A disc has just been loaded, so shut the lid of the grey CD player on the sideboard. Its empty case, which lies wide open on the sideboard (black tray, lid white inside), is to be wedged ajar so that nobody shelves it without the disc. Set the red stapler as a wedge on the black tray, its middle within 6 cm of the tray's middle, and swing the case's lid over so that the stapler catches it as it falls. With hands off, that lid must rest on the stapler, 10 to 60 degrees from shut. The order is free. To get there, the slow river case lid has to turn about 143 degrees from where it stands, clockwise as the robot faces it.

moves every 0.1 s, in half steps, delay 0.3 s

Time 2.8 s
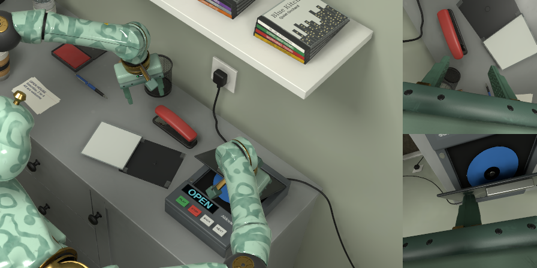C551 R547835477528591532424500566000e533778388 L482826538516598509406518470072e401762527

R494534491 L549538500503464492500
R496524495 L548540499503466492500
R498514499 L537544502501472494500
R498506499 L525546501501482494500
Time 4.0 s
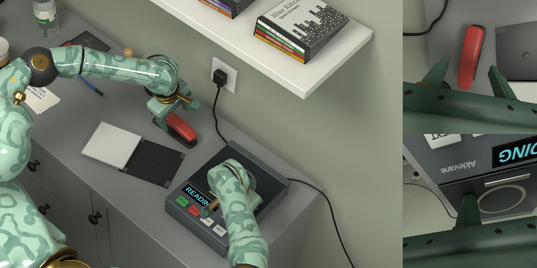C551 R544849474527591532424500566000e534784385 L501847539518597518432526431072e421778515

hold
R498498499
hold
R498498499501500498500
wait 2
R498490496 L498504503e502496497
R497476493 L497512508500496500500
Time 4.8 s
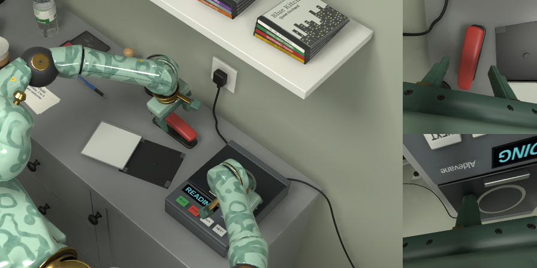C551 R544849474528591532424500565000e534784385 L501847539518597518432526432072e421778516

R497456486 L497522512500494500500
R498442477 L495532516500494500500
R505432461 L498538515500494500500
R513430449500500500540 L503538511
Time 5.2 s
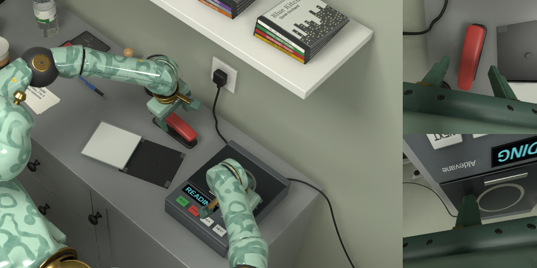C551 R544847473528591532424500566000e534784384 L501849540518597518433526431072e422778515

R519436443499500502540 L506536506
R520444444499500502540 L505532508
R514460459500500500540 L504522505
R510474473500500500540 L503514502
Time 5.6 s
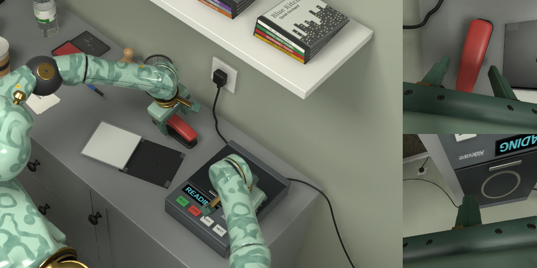C551 R545834466528590532424500565012e533779375 L500856543517597519435525428072e423785514

R504488486498500499529
R502496497498500499500 L499500502
hold
L500498500501500498460
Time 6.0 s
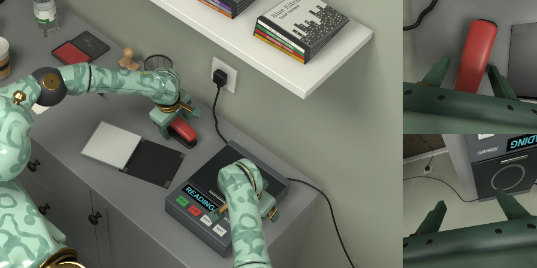C551 R549825457527590533424500565092e532777366 L501862544517597519435525428072e426790512

L500498500500500500460
L498498499500500500460
L499502497500500500464
hold
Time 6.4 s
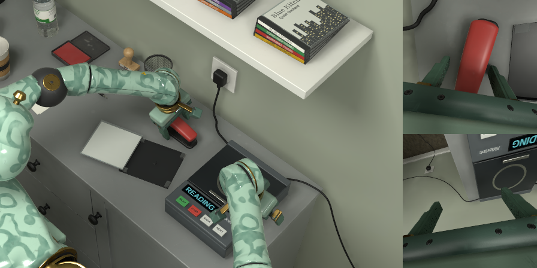C551 R549824456528591532424500565109e532777366 L502862544518597519435526428057e425790512

R498498499
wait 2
L498492496500502500500
L498480492499506502500
L497466486499514502500
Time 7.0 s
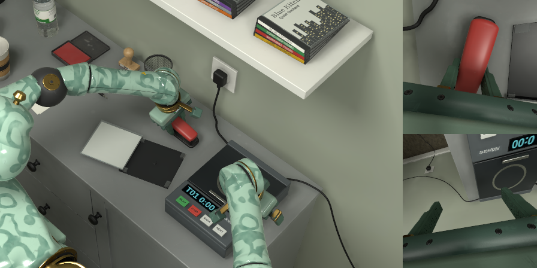C551 R549824456528591532424500565109e532777366 L502862545517597519435526428036e425790512

L496460481498522503500
L494464475499530506500
L493476470499534506500
L493488465499536506500
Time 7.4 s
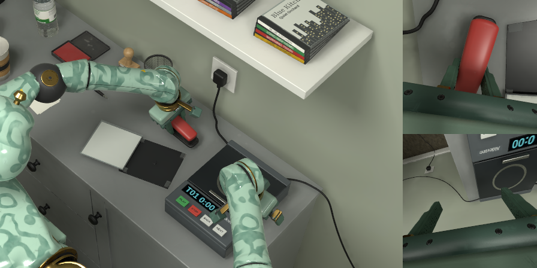C551 R549824456528591532424500565109e532777366 L501858543517597518431525432036e424787513

L492496464497536508500
L492496464497536508500e496490502
L492496464497536508500e494490501
L490496463499534506500e497494505
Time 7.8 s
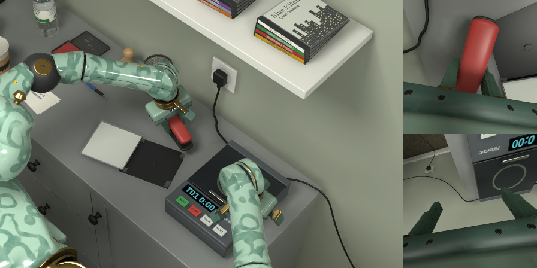C551 R549824456528591532424500565109e532777366 L500853537517598513416521451036e422783516

L490498463497536508500e496498502
Re499496497 L492498464497536508500
L493498462497536508500
L490496463499536506500
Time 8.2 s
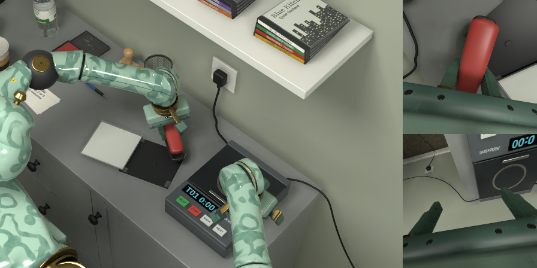C551 R549824456528591532424500565109e532777366 L498853529514599508404516475036e421781517

L489496465497536508500
L490500468497536508500
L492504467496534507500
L493514470497532505500
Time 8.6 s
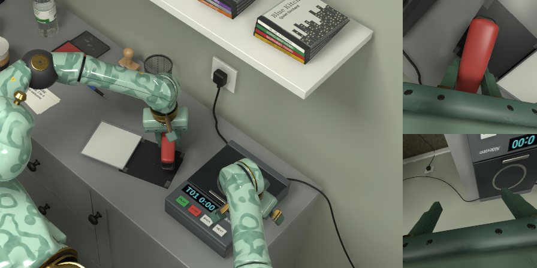C551 R549824456528591532424500565109e532777366 L497853521511599503401510502036e421781517

L494522475500528504500
L494524482500518504500
L496516491499510502500
L498506496499504502500
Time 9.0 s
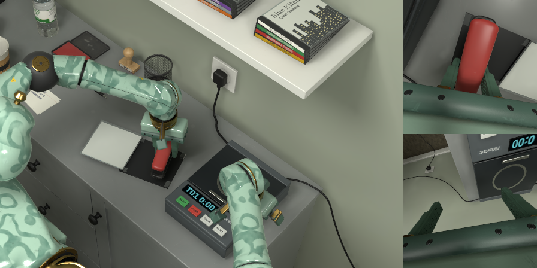C551 R549824456528591532424500565109e532777366 L495855515506600499404506528036e421783516

L498500499500502500500
L498498499
hold
hold
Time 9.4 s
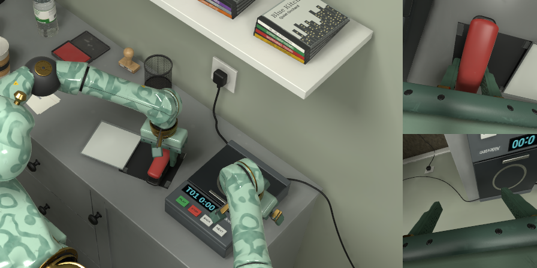C551 R549824456528591532424500565109e532777366 L495859512504600498407504537036e422786515

L500502500
L501506498
L501510498
L501508498
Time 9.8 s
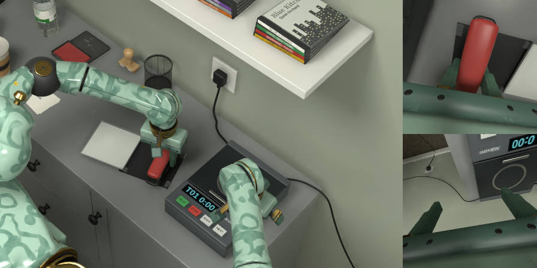C551 R549824456528591532424500565109e532777366 L495859512504600499407504537036e422786516

L501510498
L498512499
L498512499
L498496499
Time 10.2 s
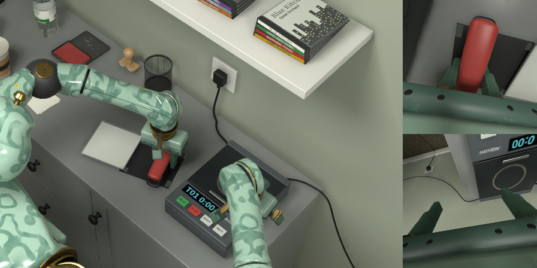C551 R549824456528591532424500565109e532777366 L495861512504600499407504537036e423787515

hold
hold
L498500499
hold
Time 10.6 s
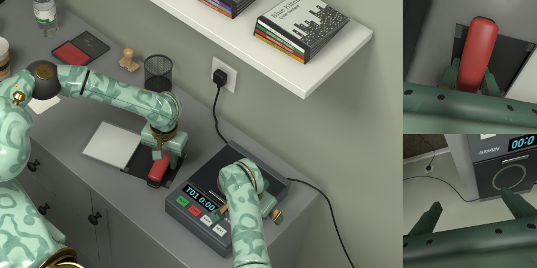C551 R549824456528591532424500565109e532777366 L495862512505600499407505537036e423788515

hold
L498500499499500502534
hold
hold
hold
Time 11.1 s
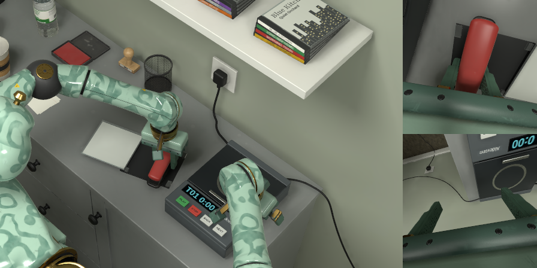C551 R549824456528591532424500565109e532777366 L495861512504600499407504537036e423788515

L498494499
L498484499
L497466501
L494446501501500498500
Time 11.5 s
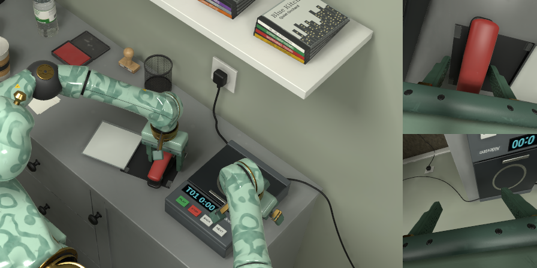C551 R549824456528591532424500565109e532777366 L495862512504600499407504537070e423788515

L485436505501500494500
L462446512500498488500
L440464521502496482500
L420482526503494476500
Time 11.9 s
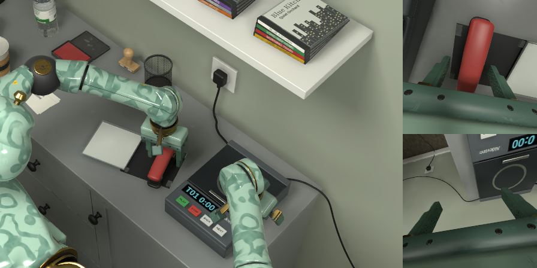C551 R549824456528591532424500565109e532777366 L495855512504600499407504537070e422784516

L409494528504494472500
L410502527503494469500
L418506526504494467470
L423508525505492465500e374514532
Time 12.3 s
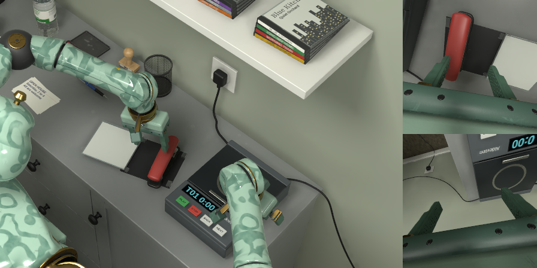C551 R549824456528591532424500565109e532777366 L483846516517598502408516535070e405775528

L427510523503492464500
L431508520503494464500
L430508522505494465500
L432508521505492465500
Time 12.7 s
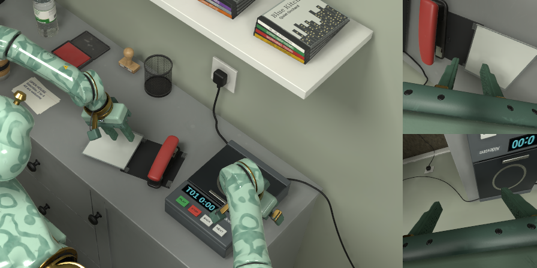C551 R549824456528591532424500565109e532777366 L465848522541591507413537531040e376776538

L438512520505492470500
L453518515503496476500
L469524511502498485500
L485522505501498494500
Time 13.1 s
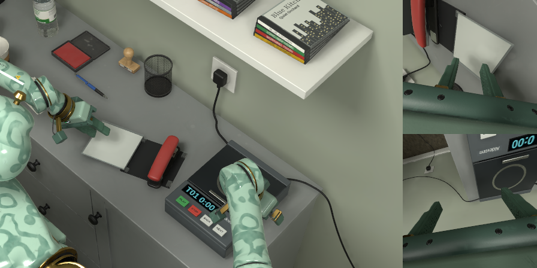C551 R549824456528591532424500565109e532777366 L450849527563577513424558528040e348786538

L494516501
hold
L500500500501500498500
hold
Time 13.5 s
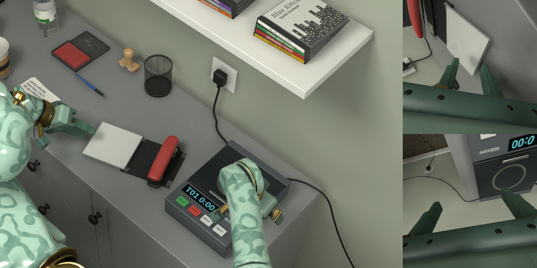C551 R549824456528591532424500565109e532777366 L443854530571568516431566528040e336793535

hold
L500508500
L502516501
L506520501500498500500
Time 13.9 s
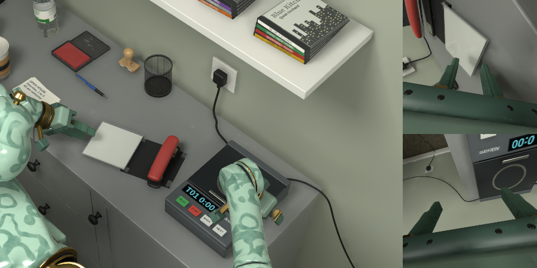C551 R549824456528591532424500565109e532777366 L443855530572568516431567528040e336794534

L510520499
L515512495
L519500493
L516482493
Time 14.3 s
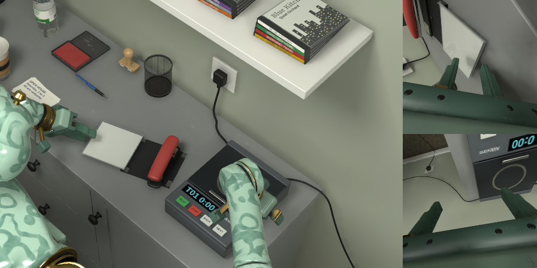C551 R549824456528591532424500565109e532777366 L443858530572568517431567528040e337795535

L512466496e513480506
L514450492e513470506
L520440491501500503500
L533434485502500508500
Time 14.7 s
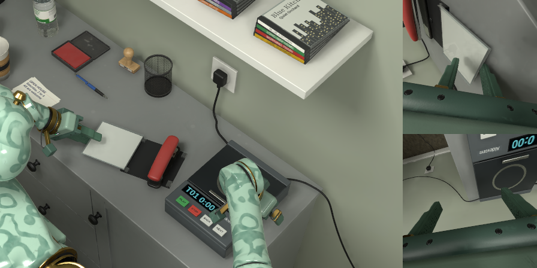C551 R549824456528591532424500565109e532777366 L447858529572568517431567527040e341796536

L545436481507500516500
L555442480510500525500
L559452478513500532500e622426505
L556466478514500535500e626422491
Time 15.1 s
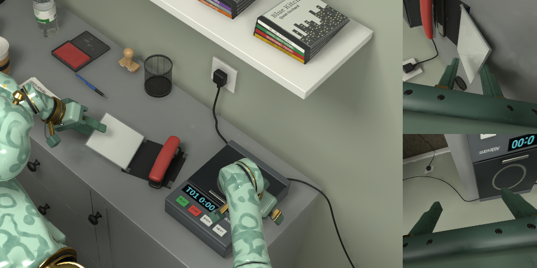C551 R549824456528591532424500565109e532777366 L451846527570569517429565528040e346789538

L552476481514500535500
L547486482514498535500
L545494481514500535500
L547500482514500535500
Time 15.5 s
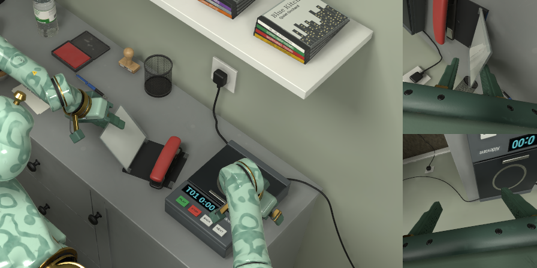C551 R549824456528591532424500565109e532777366 L464836523553581524417545533040e370775539

L549508481514500535500
L553516479515500533500
L555522476513500532500
L553528476512500526500
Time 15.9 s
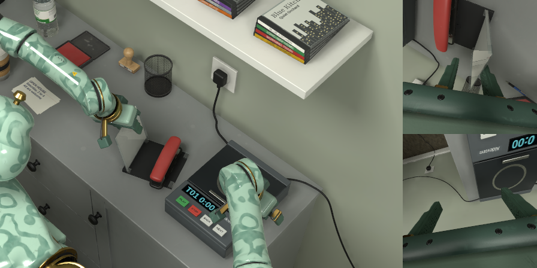C551 R549824456528591532424500565109e532777366 L474835519531590532408519535040e394765531

L551532478509500520500
L545530481505500510500
L538524484
L533500488503502499500
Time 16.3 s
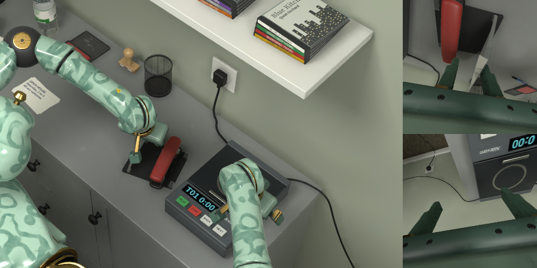C551 R549824456528591532424500565109e532777366 L486840514509591541407493536040e417766517

L525472490
L511440483
L495420474498500499540
L483414456500498500540
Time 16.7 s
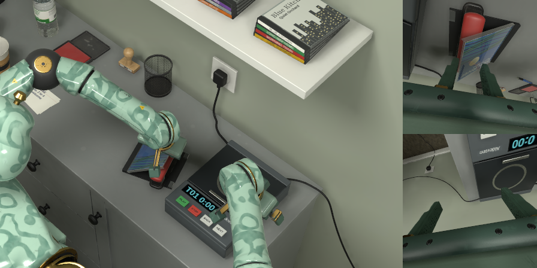C551 R549824456528591532424500565109e532777366 L495844510504590543408487536040e427772508

L477420443500498500540
L479436447500500500534
L484456462
L491478480
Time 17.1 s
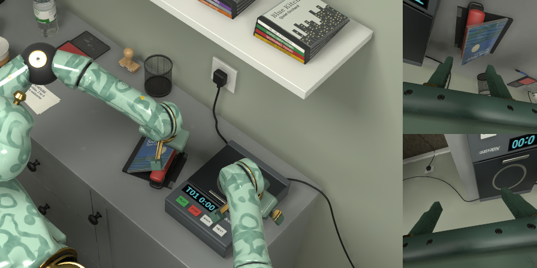C551 R549824456528591532424500565109e532777366 L495829504504590543408487536076e426763504

hold
L498498499
hold
hold
